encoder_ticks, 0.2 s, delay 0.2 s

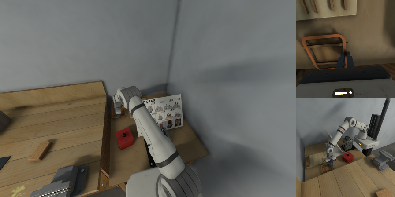R joints -22 61 71 11 46 102, 682 279 32, 0 14 -99, -100 -5 -1, 6. Torso joints 523. Base. Camera 7 132 785, 75 -16 -64, -21 -98 0
1801,2746,2851,2168,2567,3207,6,523,0,0,2048

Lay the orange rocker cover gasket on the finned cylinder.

1807,2697,2877,2172,2590,3190,0,523,0,0,2048
